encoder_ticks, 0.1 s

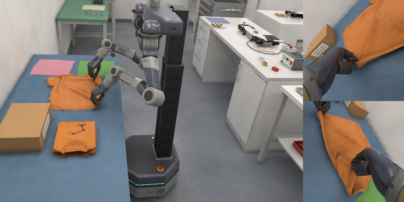R joints 1 -5 -1 117 21 -83 -35, 385 -132 858, -1 -1 -100, 79 61 -1, 0, tips 13 49 121, 19 57 126, 2 56 126, -12 50 122, -28 52 110. L joints 87 43 -131 122 1 -70 58, 361 164 832, -1 1 -100, -100 1 1, 0, tips 16 -52 120, 29 -53 124, 4 -56 126, -12 -50 122, -28 -52 109. Torso joints 610. Base. Camera 319 1609 1727, -17 -84 -52, -99 15 7
2064,1993,2037,3383,2292,1106,1647,0,13,49,121,19,57,126,2,56,126,-12,50,122,-28,52,110,3037,2535,562,3437,2054,1254,2706,0,16,-52,120,29,-53,124,4,-56,126,-12,-50,122,-28,-52,109,610,0,0,2048

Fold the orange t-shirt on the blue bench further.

2059,2025,2032,3402,2268,1059,1693,0,20,77,103,20,34,115,4,44,120,-12,50,122,-28,52,110,3005,2524,622,3437,2100,1218,2671,0,21,-77,104,19,-36,116,5,-45,120,-12,-51,122,-28,-53,109,610,0,0,2048
